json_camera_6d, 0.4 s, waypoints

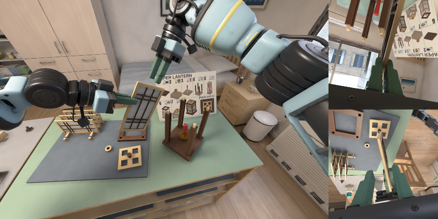R -30 -110 413, -42 83 38, 53 56 -64, 32. L -107 -32 413, 75 8 66, -51 -56 65, 5. Base. Camera 608, 0 -75 -66
{"right": {"position": [-0.030, -0.110, 0.413], "rotation": [0.741, 0.070, 0.668, 0.526, 0.557, -0.642], "gripper": 0.032}, "left": {"position": [-0.107, -0.032, 0.413], "rotation": [-0.421, 0.825, 0.378, -0.514, -0.560, 0.650], "gripper": 0.005}, "base": [0.000, 0.000, 0.000]}

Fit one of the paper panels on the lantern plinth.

{"right": {"position": [-0.048, -0.078, 0.422], "rotation": [0.750, 0.075, 0.658, 0.510, 0.569, -0.646], "gripper": 0.032}, "left": {"position": [-0.108, -0.031, 0.413], "rotation": [-0.423, 0.824, 0.376, -0.514, -0.560, 0.650], "gripper": 0.000}, "base": [0.000, 0.000, 0.000]}
